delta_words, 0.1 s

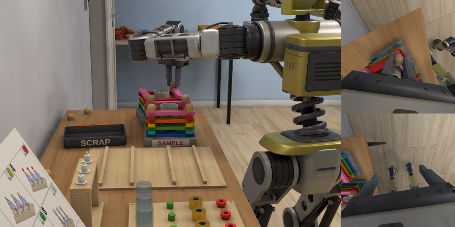R 335 266 1763, 0 100 0, 97 0 25, 110. L 14 385 1754, 0 100 0, 85 0 -53, 26. Base. Camera 509, 0 28 96, 100 -1 0

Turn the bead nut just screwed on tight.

L right 0 cw 28 close 26 B500500500
